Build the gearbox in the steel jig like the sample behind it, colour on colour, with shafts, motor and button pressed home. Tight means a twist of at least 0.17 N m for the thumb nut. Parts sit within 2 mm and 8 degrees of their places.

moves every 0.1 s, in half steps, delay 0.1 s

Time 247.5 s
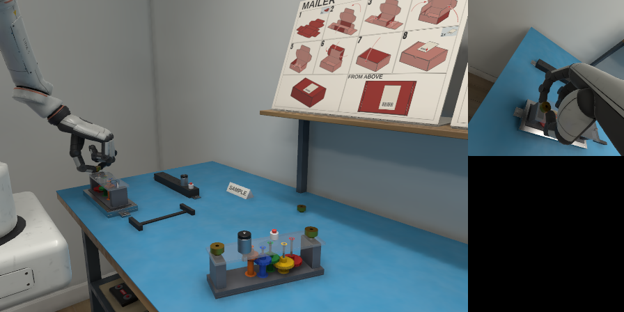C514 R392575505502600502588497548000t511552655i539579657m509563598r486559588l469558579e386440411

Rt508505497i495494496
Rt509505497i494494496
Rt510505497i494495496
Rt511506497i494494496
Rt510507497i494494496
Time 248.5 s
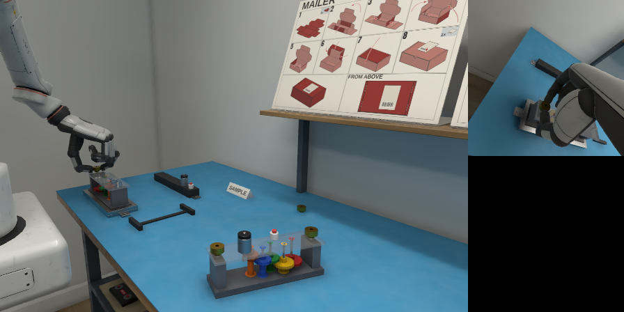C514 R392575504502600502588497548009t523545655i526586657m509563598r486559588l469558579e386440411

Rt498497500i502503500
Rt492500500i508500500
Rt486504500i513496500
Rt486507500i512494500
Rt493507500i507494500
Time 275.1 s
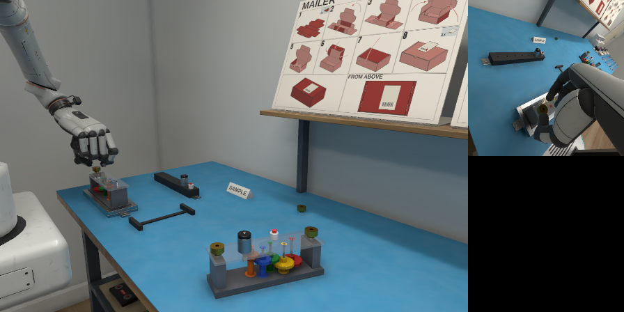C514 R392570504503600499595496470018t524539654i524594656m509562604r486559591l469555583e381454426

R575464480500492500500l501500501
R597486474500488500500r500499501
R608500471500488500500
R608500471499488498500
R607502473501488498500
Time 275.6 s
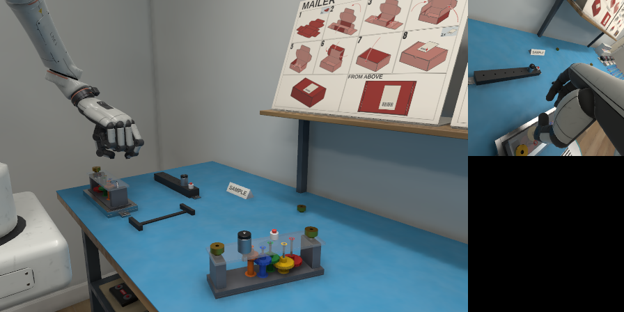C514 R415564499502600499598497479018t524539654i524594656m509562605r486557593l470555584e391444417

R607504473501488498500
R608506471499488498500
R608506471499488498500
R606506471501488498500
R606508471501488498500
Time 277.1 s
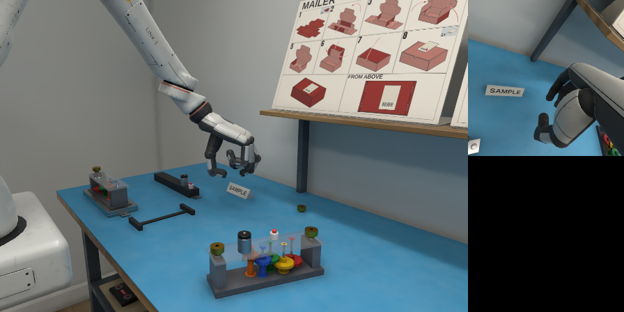C514 R501572478501600501599498514018t524539654i524594656m509562605r486557593l470555584e425439403

R608518471501490498500
R606518471501490498500
R605520474501488498500
R605524474501488498500
R597530474501490498500
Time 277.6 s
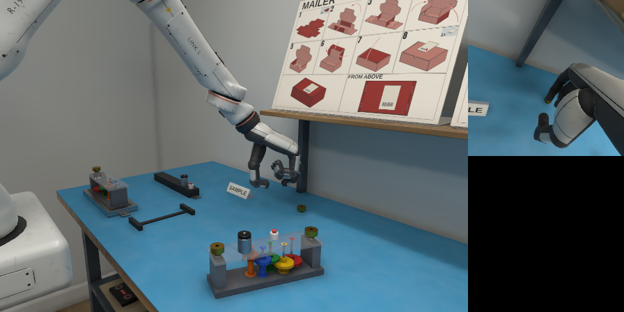C514 R529578471501600501597499525018t524539654i524594656m509562605r486557593l470555584e440445403

R589534476503490497500
R561536487
R529534494501496498500
R510518499
R502504501
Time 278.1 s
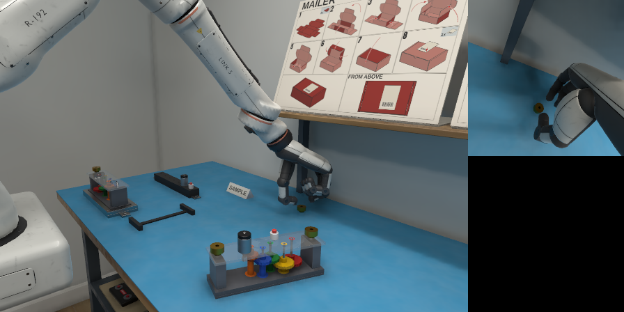C514 R545588467501600502595498532018t524539654i524594656m509562605r486557593l470555584e453455403

hold
hold
hold
hold
hold
hold
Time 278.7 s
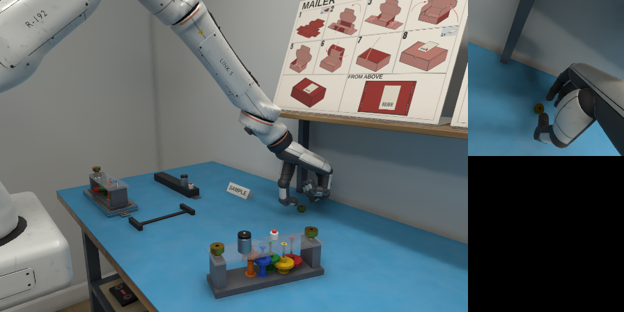C514 R545588467502600502595497532018t524539654i524594656m509562605r486557593l470555584e453455404

hold
R495510504
R494522508
R496526507499500498500
R499520502
R498510501
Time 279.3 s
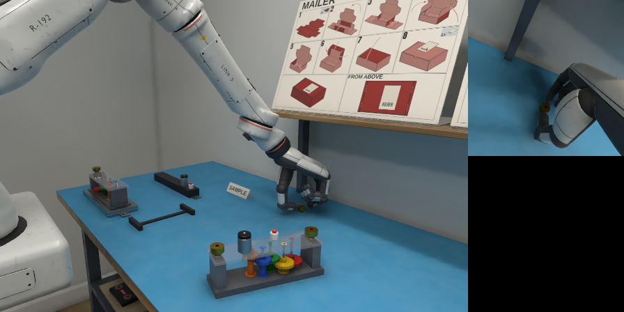C514 R545592469503600502595497532018t524539654i524594656m509562605r486557593l470555584e454457406

hold
hold
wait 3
Rt500505500i500496500
hold
Ri500495500
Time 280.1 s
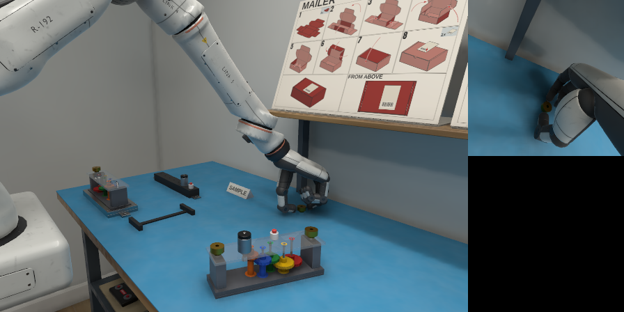C514 R545593469503600502595497532014t524541654i524592656m509562605r486557593l470555584e455458406

Rt500502500i500495500
hold
Rt500502500i500495500
Rt500499499i500499499
Rt501502498i501497498m500500497r500501497l500500498
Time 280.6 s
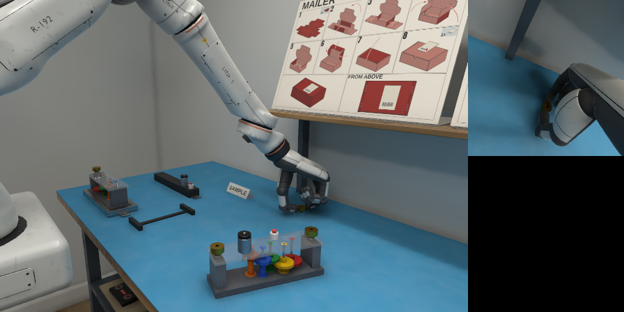C514 R545593469503600502595497532009t524544655i525587657m509562605r486557593l470555584e455458406

Rt501505497i501494497m500499495r500500496l501500496
Rt501506498r500500496
R497488497t501507498i501493498m500500495r500500496l501501496
R495472497m500500495r500500496l501501496
R477456498m500500496r500501496
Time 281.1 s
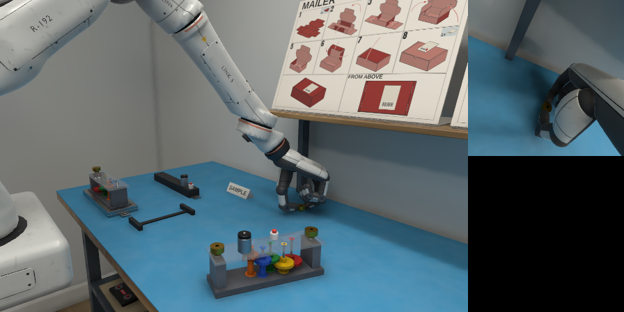C514 R544592469503600502595497532008t525545654i525586656m509561598r486557588l470556579e454458406

R446450499t500507498m500500496r499501496l500501497
R418450499m500500496r499501496l500501497
R402456499m500500496r499501496l500501497
R395464497m500501497l500501497
R393470498
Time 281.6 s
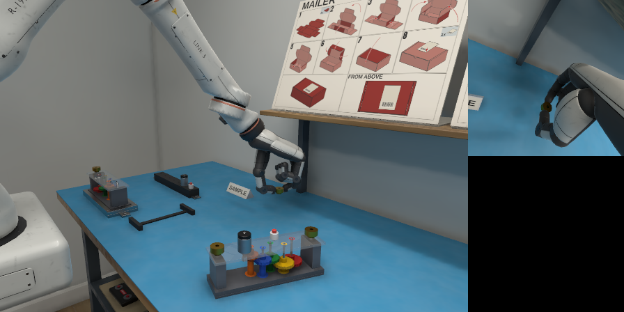C514 R527579469504600502595496531007t524545654i525586656m509561592r486558582l469558574e442446402

R393476498t501507498i501493497m500502498r500502498l500501499
R391478498
R389478497
R391480496
R393482498
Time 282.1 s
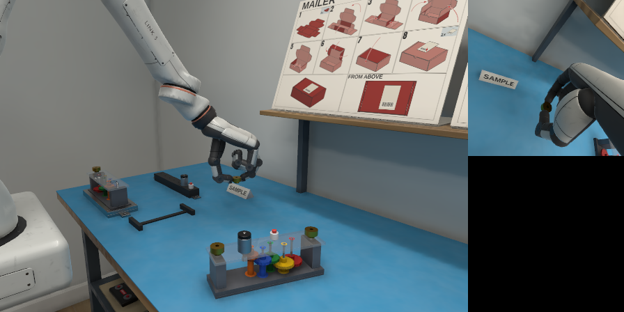C514 R498572469504600502595495531008t524545654i525586656m509564589r486560580l469559572e425435396

R391484498
R389484497
R389484497
R389484499
R391486498
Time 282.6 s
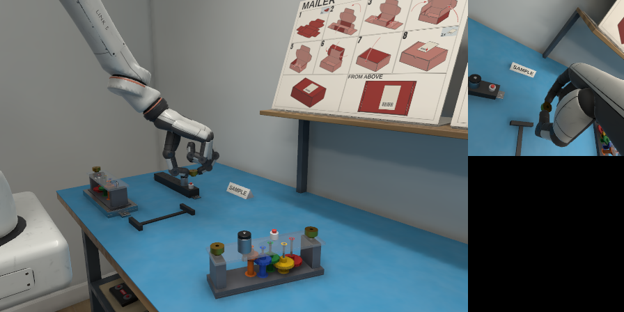C514 R469567468504600502595495531008t524545654i525586656m509564589r486560580l469559572e411429388

R391488498
R389488499
R389490499
R389492499
R396494499
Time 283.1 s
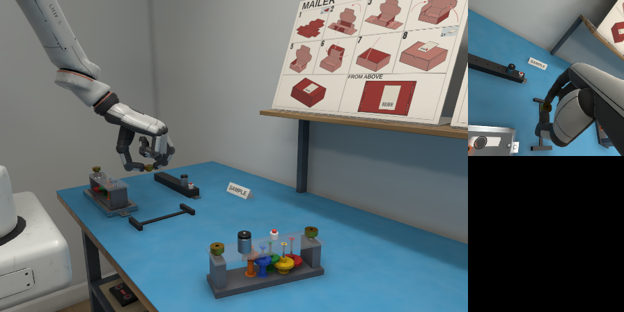C514 R440564468505600502595495531008t524545654i525586656m509564589r486560580l469559572e402427381

R398500498
R422512498
R460528497
R489530499
R500516500
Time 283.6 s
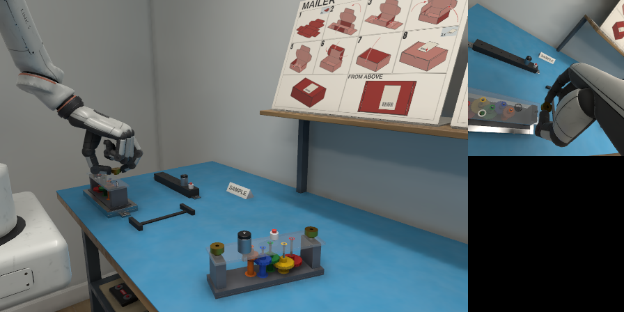C514 R420567468504600501595496531008t524545654i525586656m509564589r486560580l469559572e398427383

R500502500501498502500
hold
R501498498
R500504500
R499514502503500495500
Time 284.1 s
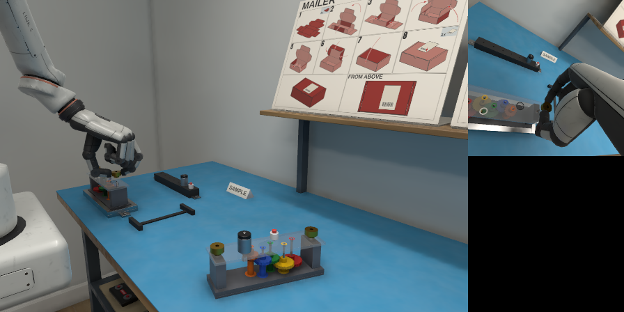C514 R420568468503600501595497532008t524545654i525586656m509564589r486560580l469559572e398428384

R497518505
R498514501
R501508498
R501508498
R502506499
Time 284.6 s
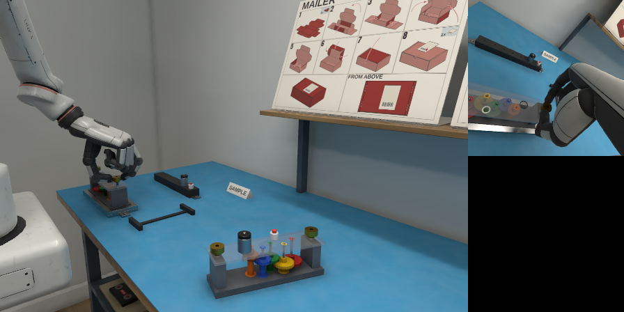C514 R420572469505600502595494532008t524545654i525586656m509564589r486560580l469559572e396429388

hold
hold
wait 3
R501500498
hold
hold
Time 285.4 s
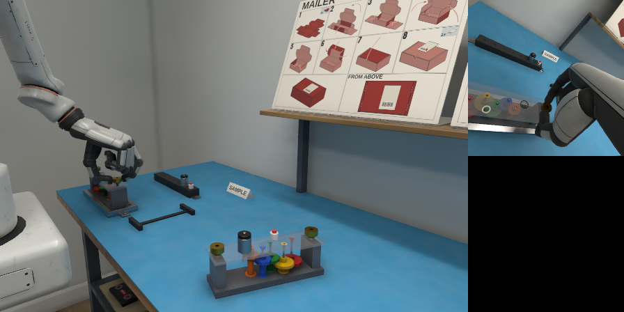C514 R420573469505600502595494532008t524545654i525586656m509564589r486560580l469559572e396429389

R501498498
hold
hold
R501502498
R501506498
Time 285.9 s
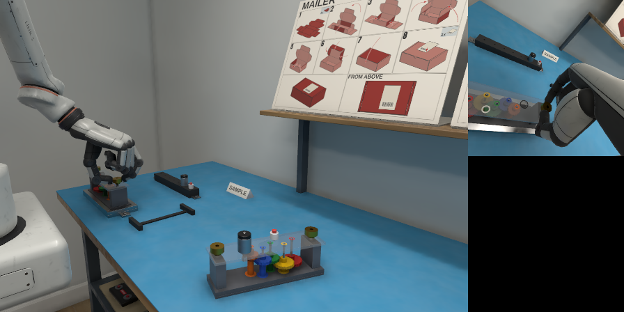C514 R420573469505600502595494532008t524545654i525586656m509564589r486560580l469559572e396429389

R501506498
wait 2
Rt501503498i501497498m500500502r500499501l500500501
Rt500496500i500504500m500500503r500499503l500499502
Rt498495500i502505500m500499504r500499504l501499503
Rt493497500i507503500m500499504l501499503
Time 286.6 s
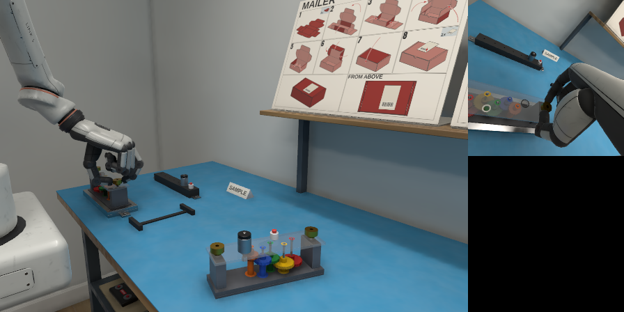C514 R421574469505600502595494532010t525544654i525587656m509563591r486559581l468559573e396429390

Rt487502500i512498500r500500503l501500503
Rt485507500i514493500m500500502
Rt489508500i508493500m500500502r500500502
Rt497508500i501493499l500500501
Rt505509499i496491498m500500502r500499501
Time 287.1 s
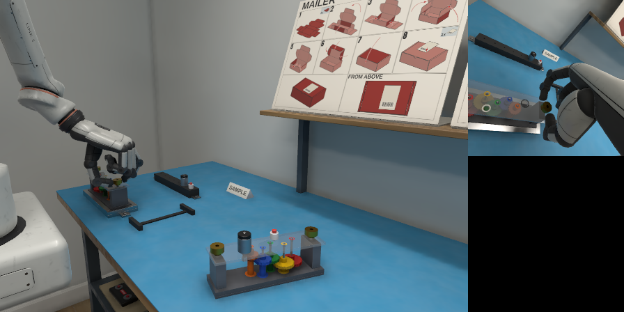C514 R421574469505600502595494532005t508547654i541584656m509562596r486559586l469558577e396430390

Rt508510498i494490497r500499501l501499501
Rt508506498i495493497r500500501
Rt508505498m500500501r500500501l501500501
Rt509505497i495495496
Rt510505497i494495496
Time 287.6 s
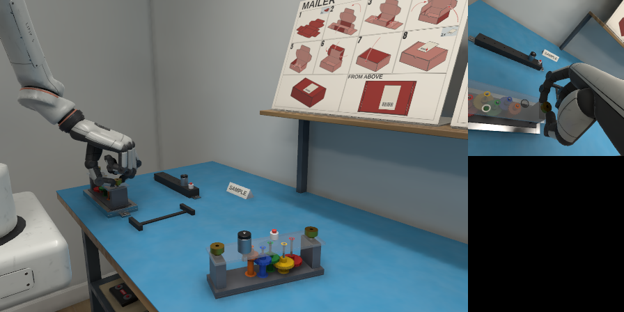C514 R421574469505600502595494532000t510551654i538580657m509562598r486558587l470557579e396429390

Rt510505497i493495496
Rt510506497i493495496
Rt510507496i494494496r500500501
Rt509507496i495493496
Rt507508496m500500501
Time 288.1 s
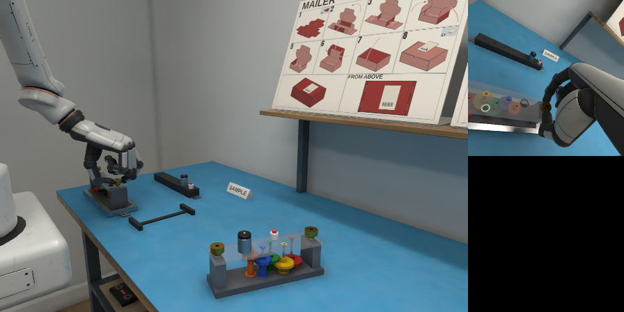C514 R421574469505600502595494532006t520547654i529584657m509562598r486558588l470558579e396429390

Rt502498500i498502500
Rt501495500i500505500
Rt500495500i501505500l500500501
Rt496497500i505503500
Rt489501500i510499500
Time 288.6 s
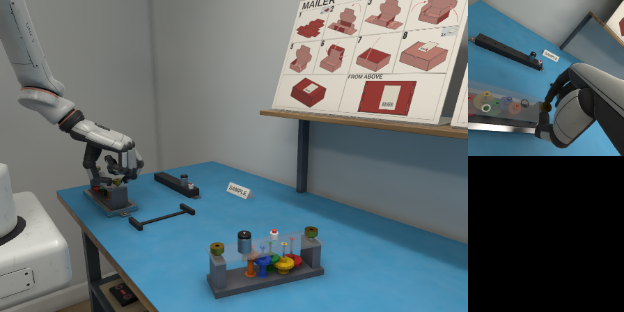C514 R420574469505600502595494532013t524542654i526589657m509562599r486558588l470558580e396429390

Rt485505500i513495500
Rt487507500i511493500
Rt495508499i505493499
Rt502509499i498492498
Rt507510498i494490497
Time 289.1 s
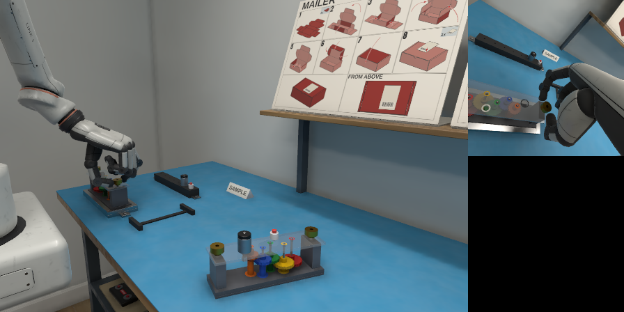C514 R421574469505600502595494532003t507548654i541583657m509562599r486558589l469558580e396429390

Rt508506499
Ri495494497
Rt508504498i495495497
Rt508504497i494496496
Rt509504497i494496496
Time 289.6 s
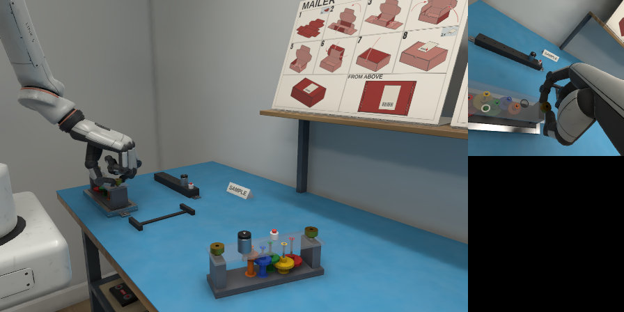C514 R421574469505600502595494532000t511551654i537580657m509562599r486558589l469558580e396429390

Rt510505497i494495496
Rt510505497i494495496
Rt510506497i495494496
Rt509507497i496493497
Rt504499500i497501500
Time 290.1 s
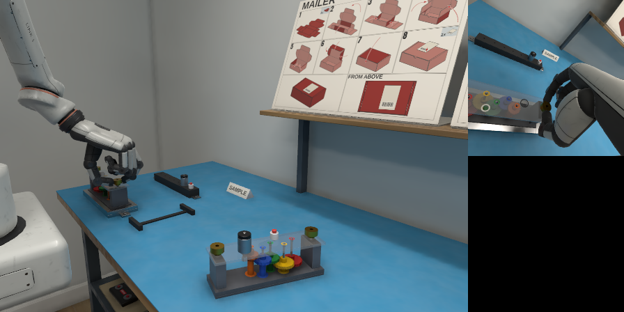C514 R421574469505600502595494532006t520546654i528585656m509562599r486558589l469558580e396429390

Rt502496500i499504500
Rt501495500i500505500
Rt498496500i503504500
Rt492499500i508501500
Rt486504500i513496500
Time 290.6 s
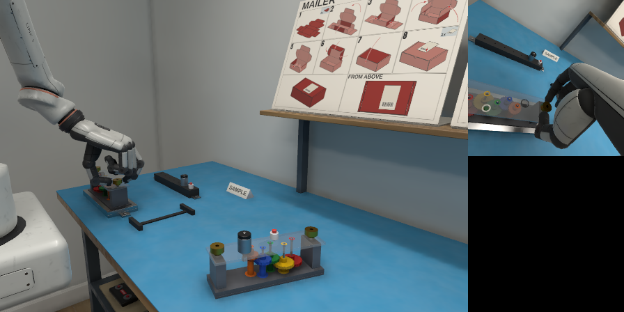C514 R420574469505600502595494532014t524541654i526590657m509562599r486558589l469558580e396430390

Rt486507500i513493500
Rt491507500i507493500
Rt499508499i500493498
Rt505509498i495491497
Rt507510498i494491497
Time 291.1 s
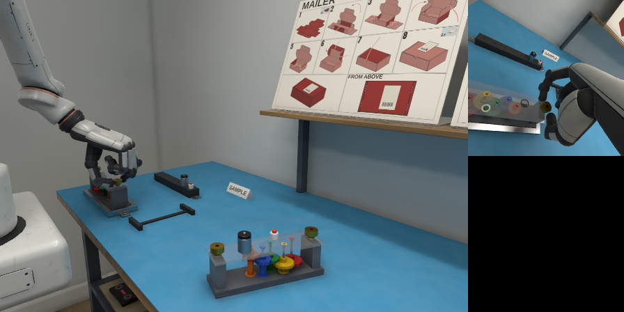C514 R421574469505600502595494532002t508549654i541582656m509562599r486558589l469558580e396429390

Rt507505499
Rt508504498i496495497
Rt508504498i495495497
Rt509504497i494496496
Rt510504497i494496496
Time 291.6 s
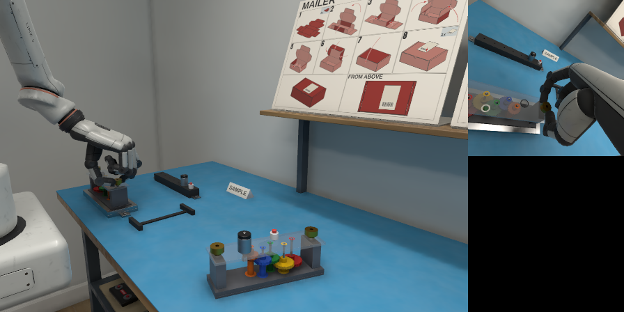C514 R421574469505600502595494532000t512551654i537580657m509562599r486558589l469558580e396429390

Rt511505497i494495496
Rt511506497i495494496
Rt509507497i495493497
Rt507508497
Rt503497500i498502500
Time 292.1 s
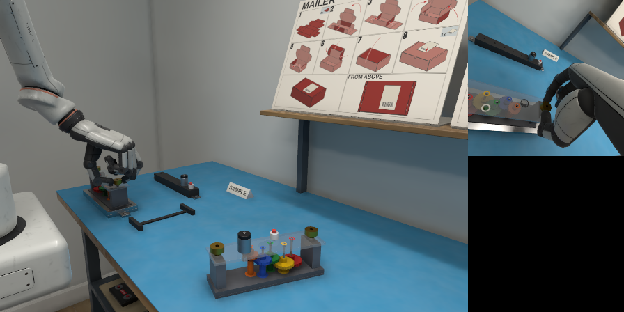C514 R421574469505600502595494532006t522546654i527585657m509562599r486558589l469558580e396429390

Rt501495500i499505500
Rt500495500i501505500
Rt494498500i506503500
Rt488502500i512498500
Rt485506500i514494500
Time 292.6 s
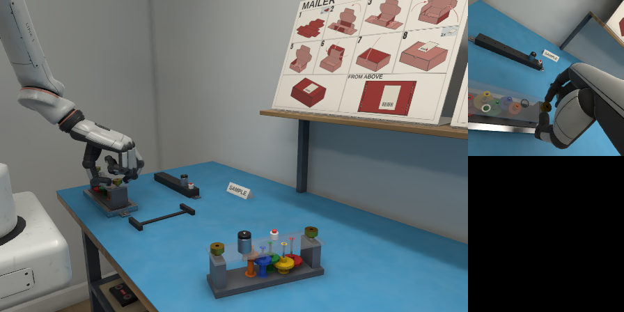C514 R421574469505600502595494532014t523541654i527590657m509562599r486558589l469558580e396430390

Rt488507500i509493500
Rt496507500i502493499
Rt504509498i497492497
Rt508510497i495490496
Rt507506498i495493497
